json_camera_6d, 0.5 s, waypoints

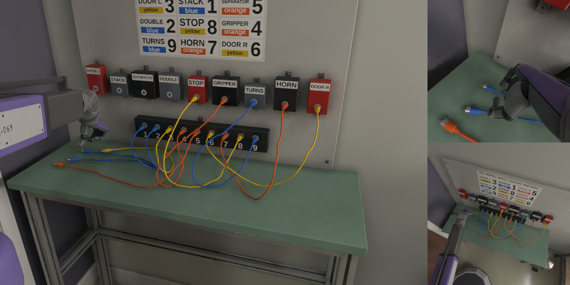R -444 8 1221, -34 87 37, 24 -29 92, 12, tips 17 27 104, 17 71 105, 6 36 86, -9 31 79, -18 32 70. Base. Camera 1367, -1 -91 -42
{"arm": {"position": [-0.444, 0.008, 1.221], "rotation": [-0.910, -0.399, 0.112, 0.243, -0.295, 0.924], "gripper": 0.012, "thumb": [0.017, 0.027, 0.104], "index": [0.017, 0.071, 0.105], "middle": [0.006, 0.036, 0.086], "ring": [-0.009, 0.031, 0.079], "little": [-0.018, 0.032, 0.070]}, "base": [0.000, 0.000, 0.000]}

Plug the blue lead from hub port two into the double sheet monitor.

{"arm": {"position": [-0.435, 0.013, 1.247], "rotation": [-0.927, -0.367, 0.073, 0.213, -0.358, 0.909], "gripper": 0.006, "thumb": [0.017, 0.029, 0.103], "index": [0.018, 0.064, 0.104], "middle": [0.006, 0.036, 0.086], "ring": [-0.009, 0.031, 0.077], "little": [-0.018, 0.032, 0.071]}, "base": [0.000, 0.000, 0.000]}
